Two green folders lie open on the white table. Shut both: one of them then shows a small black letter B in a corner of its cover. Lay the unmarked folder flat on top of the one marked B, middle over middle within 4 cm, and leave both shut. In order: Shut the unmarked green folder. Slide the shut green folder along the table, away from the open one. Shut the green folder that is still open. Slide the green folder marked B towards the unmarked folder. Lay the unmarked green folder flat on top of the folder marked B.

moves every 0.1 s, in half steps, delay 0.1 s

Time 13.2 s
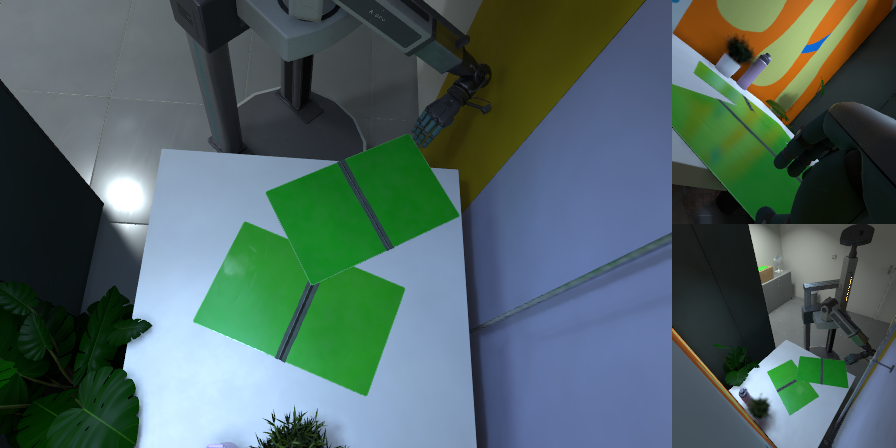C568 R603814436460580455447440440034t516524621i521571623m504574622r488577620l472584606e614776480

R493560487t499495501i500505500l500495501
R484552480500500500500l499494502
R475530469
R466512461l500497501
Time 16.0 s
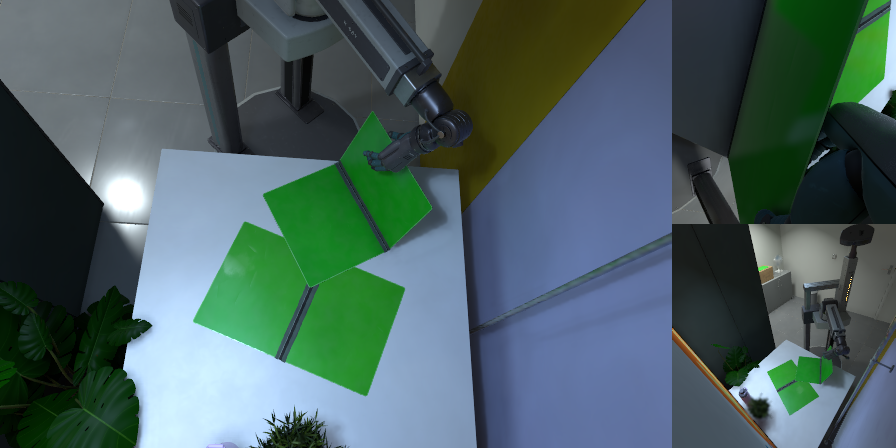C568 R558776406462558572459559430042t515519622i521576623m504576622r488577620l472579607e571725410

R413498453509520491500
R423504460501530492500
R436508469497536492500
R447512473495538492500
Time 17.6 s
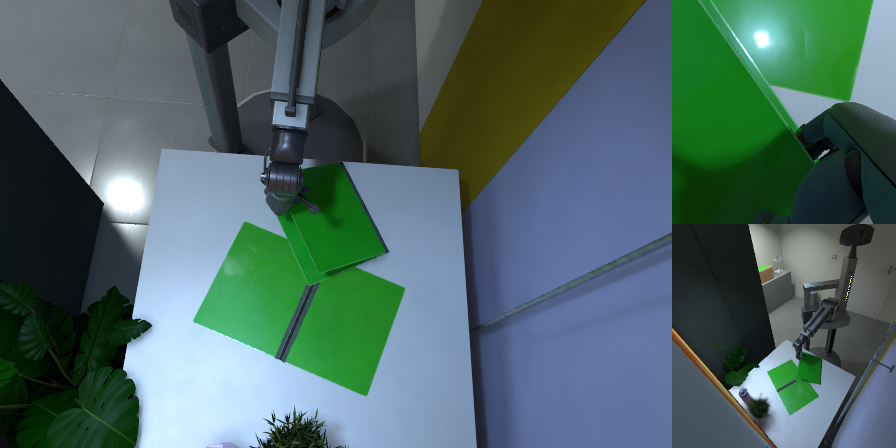C568 R511805383549570551438570464042t515519622i521576623m504576622r488577620l472579607e506740393

R479558492483514490500
R472532487489508495500
R462510480
R455496475
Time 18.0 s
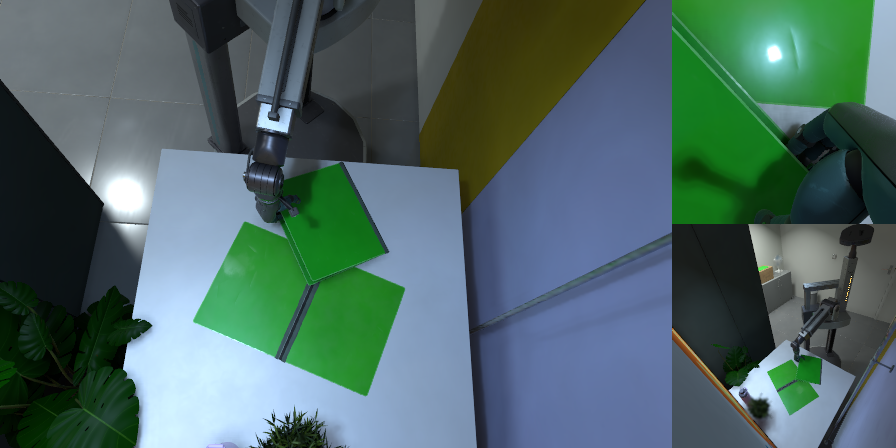C568 R505815381558571539439570463042t515519622i521576623m504576622r488577620l472579607e497750397

R455488475
R464468480
R474454487
R487466493
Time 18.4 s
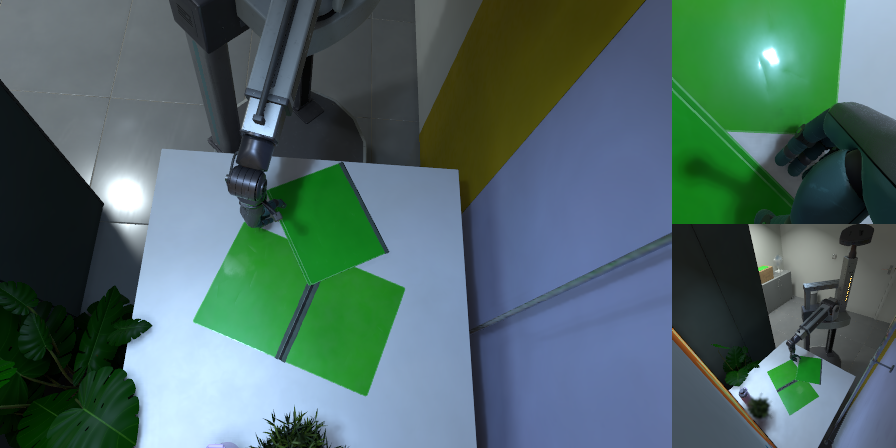C568 R496810376558572539439569462042t515519622i521576623m504576622r488577620l472579607e489748393

hold
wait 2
R502500498
hold
R504500496
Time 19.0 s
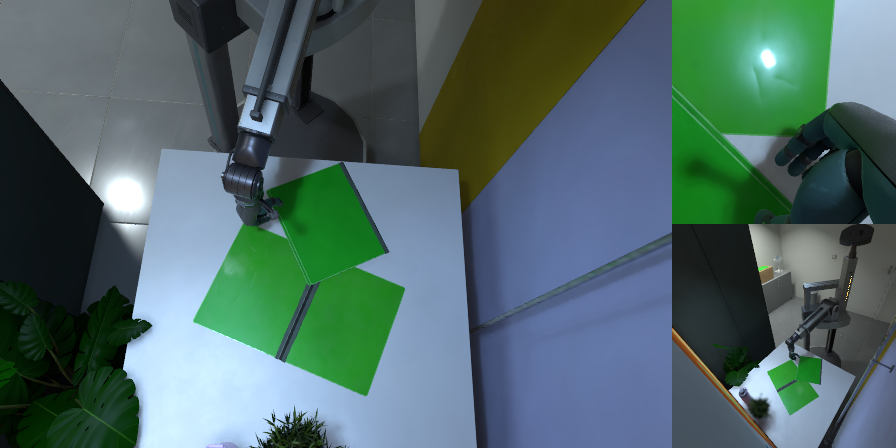C568 R495807375557572539439569462042t515519622i521576623m504576622r488577620l472579607e488744392

hold
hold
R504498498500504502500t500499500i500501500m500501500r500501500
R519496492503512510500t500496500i500504500m500505500r500504500l500504499
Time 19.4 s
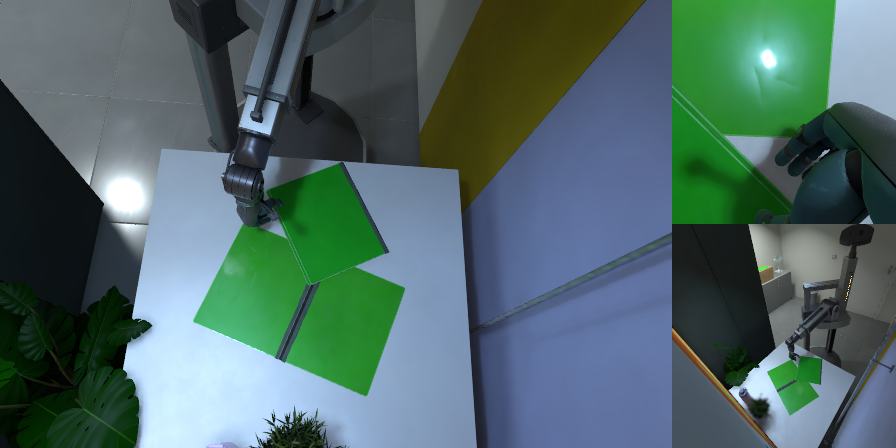C568 R496807375557572539438569463042t515519622i521576623m504576622r488577620l472579607e488744392

R537492484504522518500t500492500i500508500m500508500r500508500l500507498
R544494481505526524500t500490500i500509500m500510500r500510500l500508498
R545498485505528524500t500489500i500507500m500511500r500511500l500508497
R545500487503528524500t500489500i500509499m500511500r500511500l500508497
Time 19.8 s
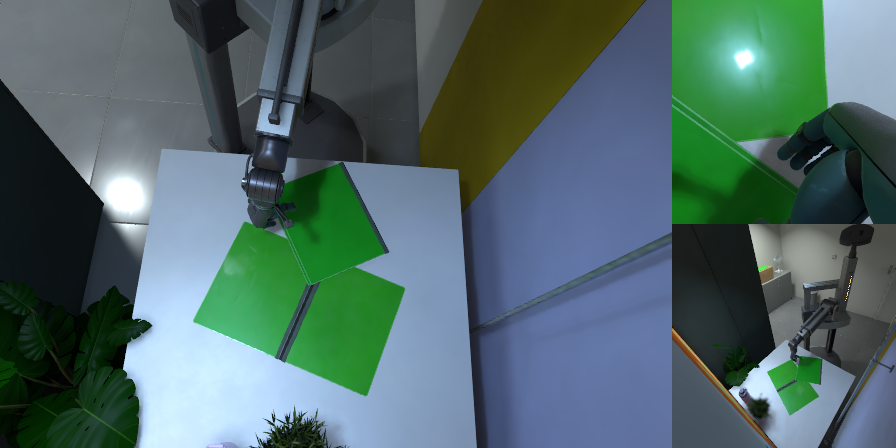C568 R504807371552579531423560478063t515509622i521586623m504587623r488588620l472587605e501742389

R543502489499528524500t500489500i500512498m500511500r500511500l500509496
R544504493497528525500t500489500i500513498m500511501r500509500l500509496
R544506495497528525500t500489500i500511497m500511500r500509500l500508496
R542506498495526525500t500488498i500510496m500511498r500509498l500508496
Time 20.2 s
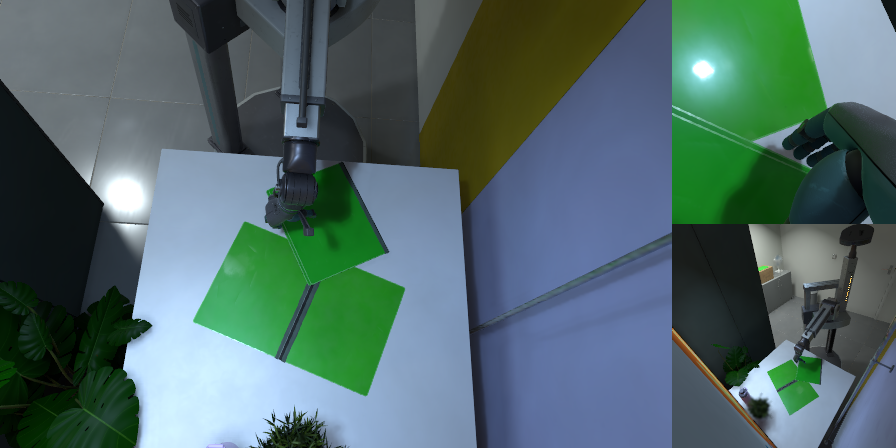C568 R511807370544587521412546492088t515496622i521599621m504599623r487599620l472597601e512742389

R540508500493526525500t500488496i500510495m500511496r500512495l500509494
R539510504491526525500t499489495i500511494m500511494l500509493
R537512506489524525500t500489495i500511493m500510494r500509495l500507495
R537514508487522526500t500489495i500510492m500509493r500509494l499508493
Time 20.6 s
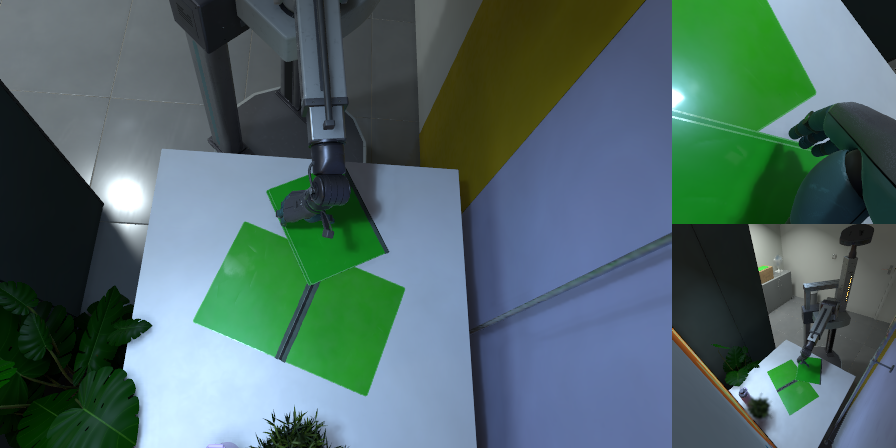C568 R520810370527596507404527509093t514480617i521614613m504615617r487613615l472609593e530746391

R535514510484522524500t500490493i500510492m500509493r500510493l498509491
R534514513482522524500t500489492i500511491m500509493r500511491l497510489
R532516515480522524500t500491492i500511491m500509492r500512490
R532516517480520522500m500508492r500509492l499504495
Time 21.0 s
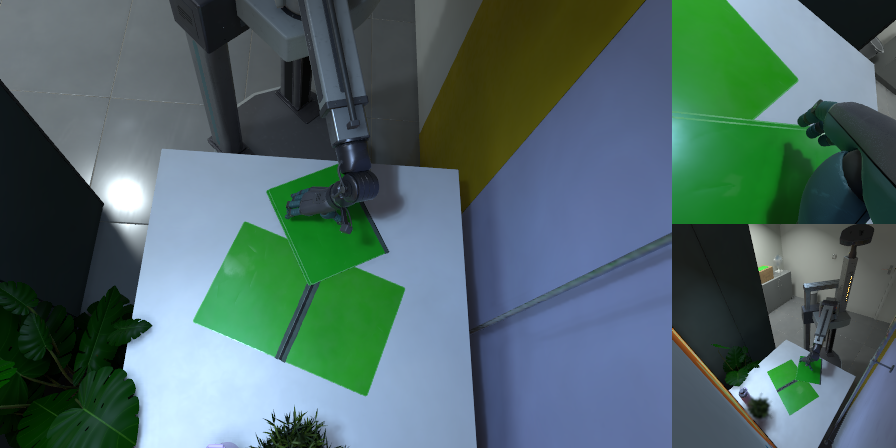C568 R526813372509599491403511523093t514466609i521627603m504627608r487627604l469620582e543751396

R530516519478518522500t501496496l499504495
R527518523476516523500r500502498
R523520524478514520500t500499499
R514512515485508512500
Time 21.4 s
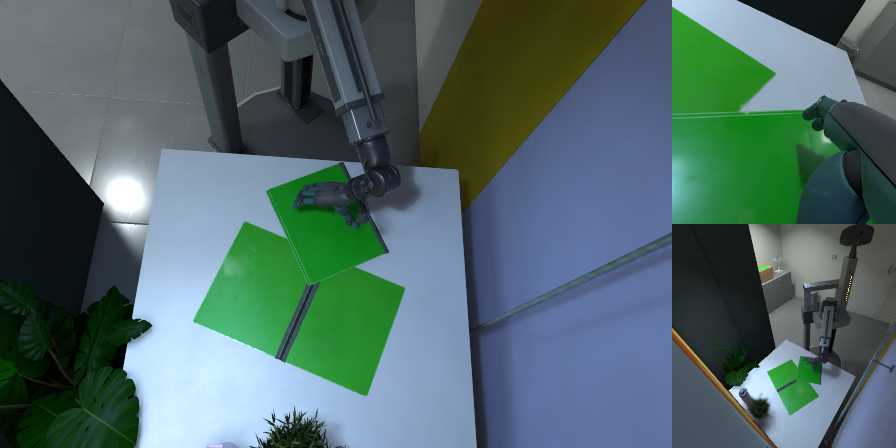C568 R531817376491596475406500533093t515463605i521631599m504632602r487632600l468624577e554758403

R506504503
hold
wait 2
R500500500
R500502500
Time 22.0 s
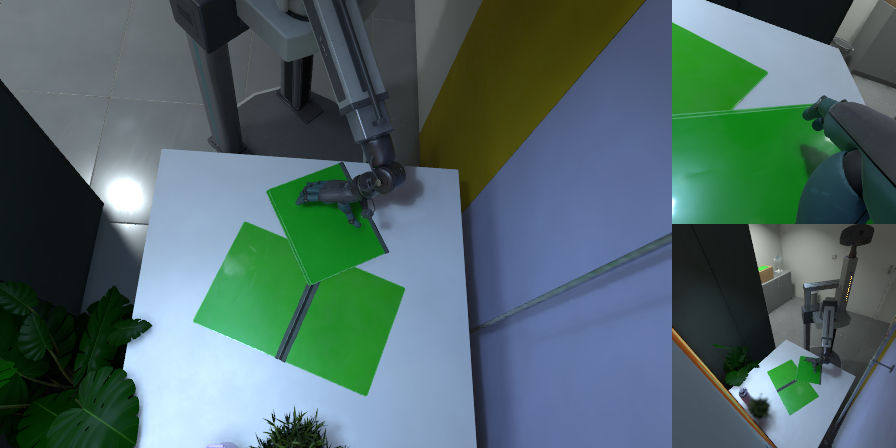C568 R532817377489596472406499534093t515463605i521631599m504632602r487632600l468624577e555759405

R500502500
hold
hold
R502524498
R504546498
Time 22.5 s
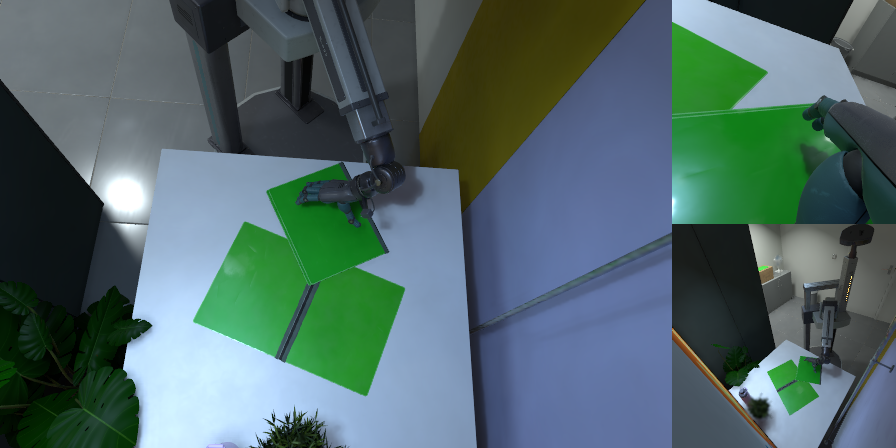C568 R532817377489596473406499534093t515463605i521631599m504632602r487632600l468624577e555759405

R504546498
R500534498
R490518499502502500500
R480514498502504500500m500500501
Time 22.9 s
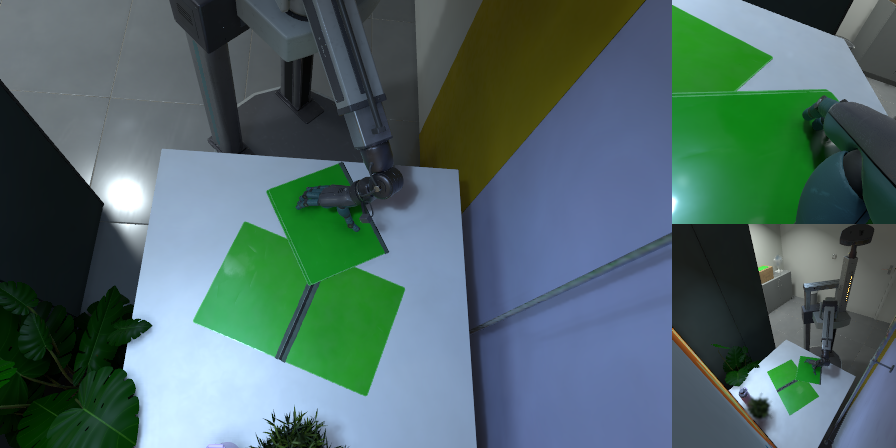C568 R532825377489596472406499534093t516462605i521631599m504632602r488634598l468624577e555766404

R464514498500508502500
R445512498500512502500t497501500m499499502r498498502
R421512498500516502500t496501500r498497502
R403512498500518502500t495501500m499498502r498497503
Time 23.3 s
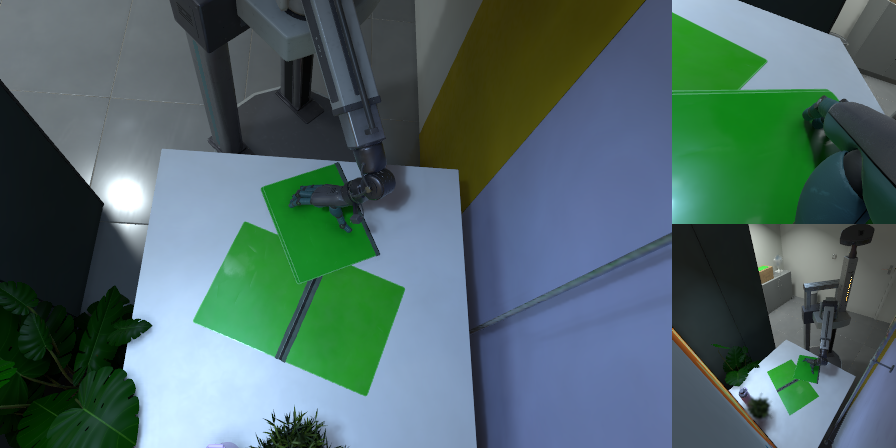C568 R525825378488596474408500539093t518462604i521631599m505634602r489634598l468624577e550766403

R395512499500520502500m499497502
R391512500500522502500t496501501r498496504
R391514500500522502500m499496503
R393514497500520504500
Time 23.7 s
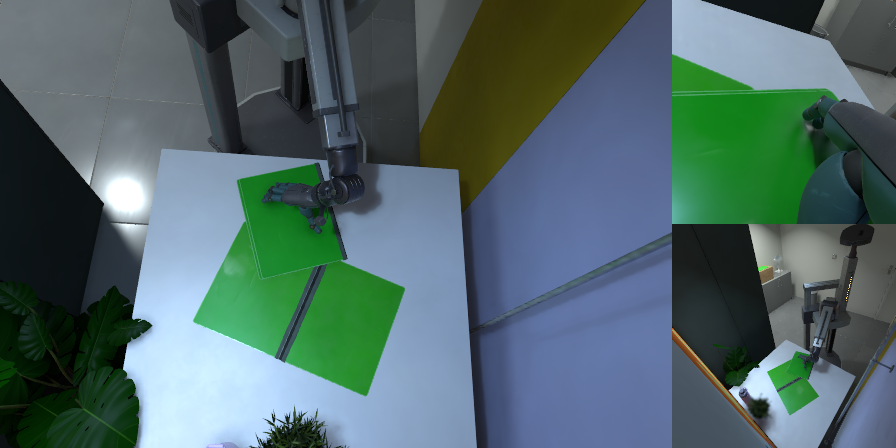C568 R502825378485596476415500553093t515462604i521631599m504634602r488634598l468624577e529765399

R393514497498520504500r498495504
R391514500498522504500m499496503r498495504
R389514500500522502500
R391514498500522502500t498502501m499495503
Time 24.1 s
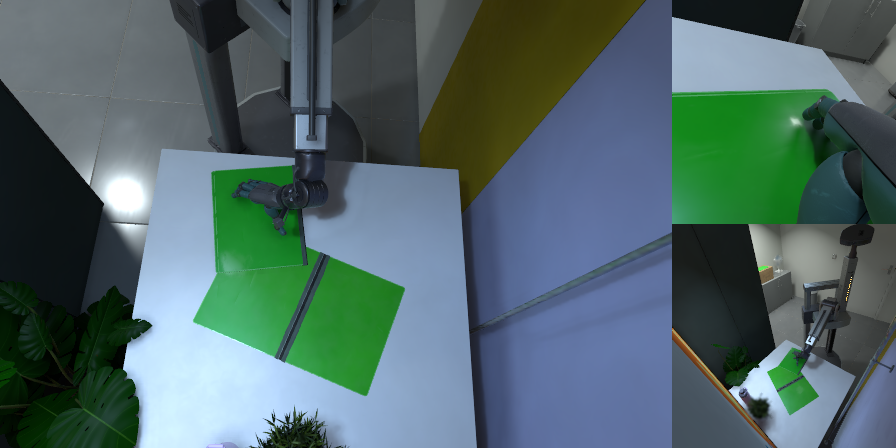C568 R480825379482596478424500565093t515462604i521631599m503633602r487634598l468624577e510766395

R391514498500522504500m500495503r499495505
R391514500500522504500
R391514500500520504500m501495503r499494505
R391514500500520504500
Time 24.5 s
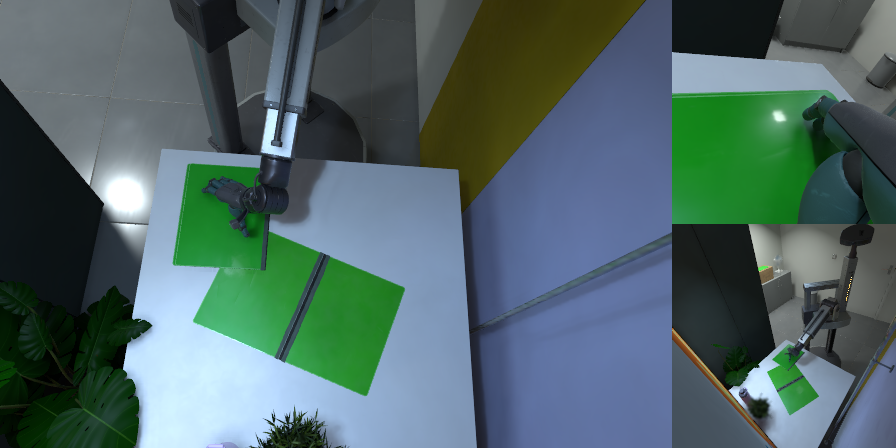C568 R458825379479596482434500575093t514463604i521631599m503632602r487633599l468624577e491766390

R395514499500520504500m501496503
R401514498498520504500r499494504
R419514499498516504500t500502502
R439514498500512502500t501502502r500495504
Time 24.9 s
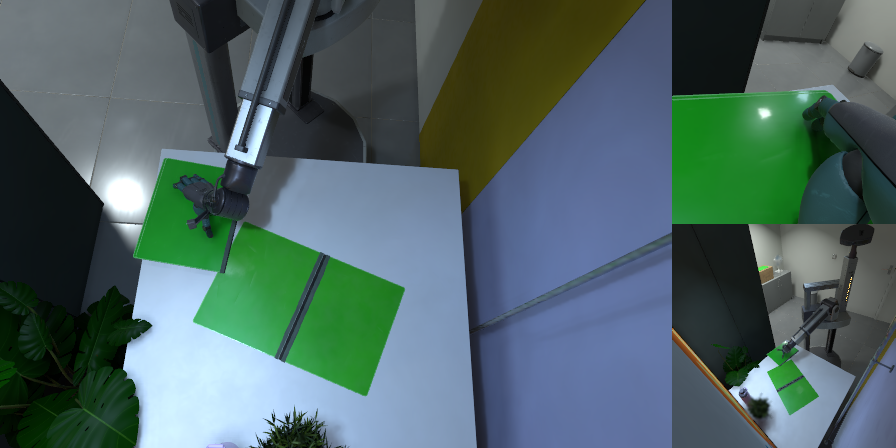C568 R437825380476596485445500584093t513463605i521631599m504631603r487632599l468624577e474767386

R458514498500508502500
R470512497498506502500
R482500498m499498502
R492488497500502502500t501502501
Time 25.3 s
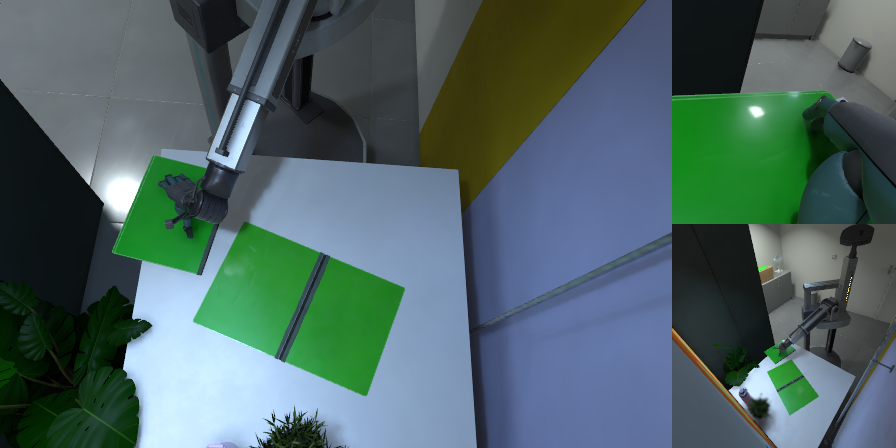C568 R430825380475596486449499586093t514463605i521631599m505631604r487632600l468624577e468767385

R498472498t501502501
R500460498t501500500m500501499r500499500
R502472500t500498499m500503498r500503497
R502488500r500504497
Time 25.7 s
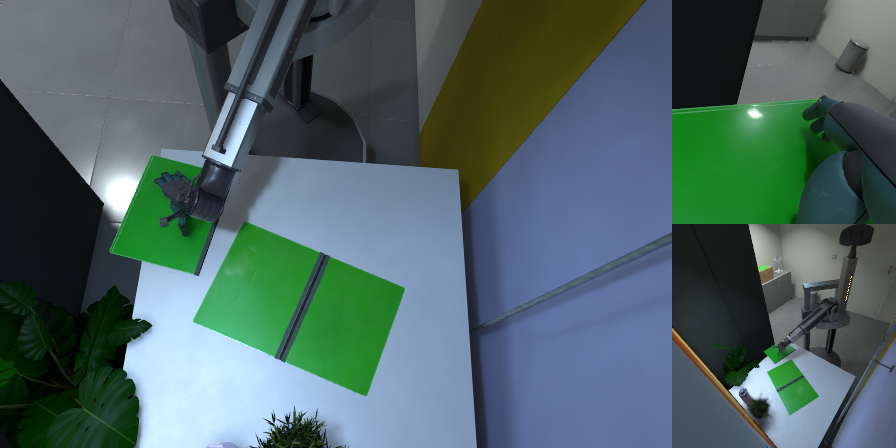C568 R429819379475596487450499586093t515465606i521631599m504630605r487628602l468624577e468762385

hold
Rr501502499
R505500493500498500500
R520498458498488500500
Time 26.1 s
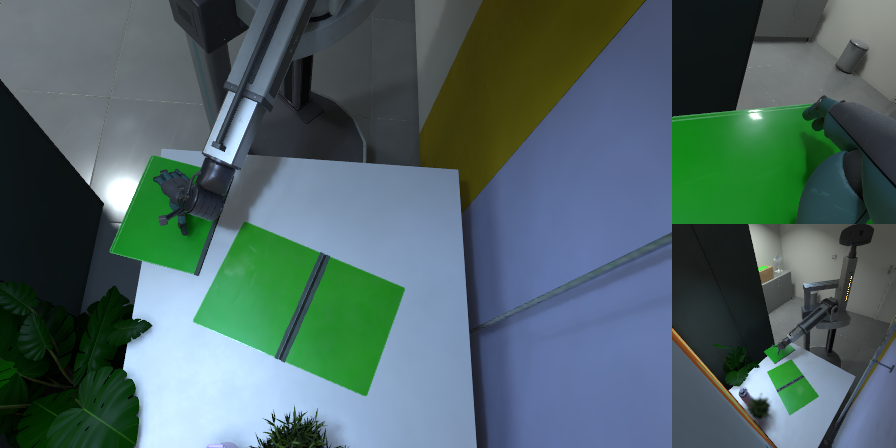C568 R429818379475596486450499586093t514463605i521631599m504632603r487632600l468624577e468761385

R538496422496478500500
R550498404498474500500
R556498404498472500500
R558496405496472500500
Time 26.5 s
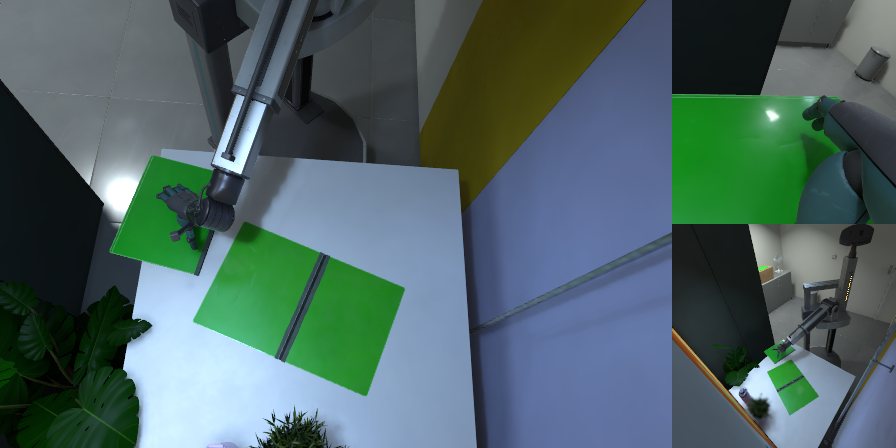C568 R437818363477596482437500578093t514463605i521631599m504632603r488633599l468624577e477761374

R563496409496472500500
R567498412498472500500
R571498416498472500500
R574498418498472498500
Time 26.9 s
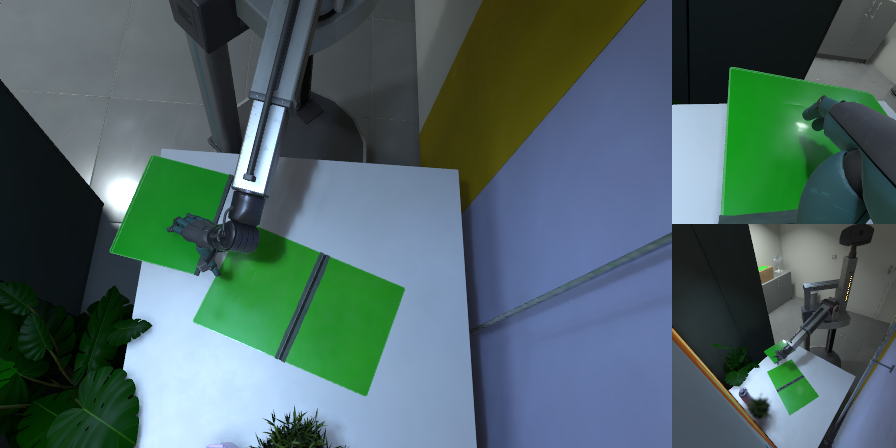C568 R450817344481595476423500563093t514463605i521631599m504632603r488633600l468624577e490761363

R576498421498474498500
R580498425498474500500
R583498427498474500500
R585498431498472500500
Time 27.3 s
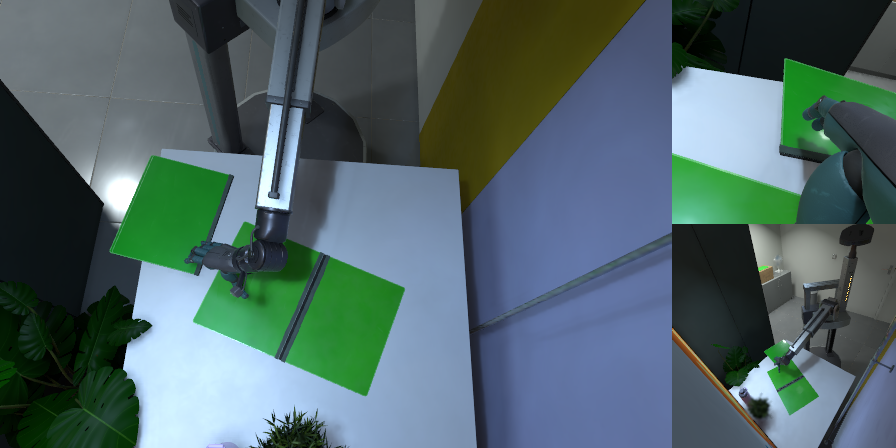C568 R467817327486595472412501547093t514463605i521631599m504632603r488633600l468624577e504761353

R588500434498474500500
R592500438498474500500
R594502440500474500500
R595502444500474500500
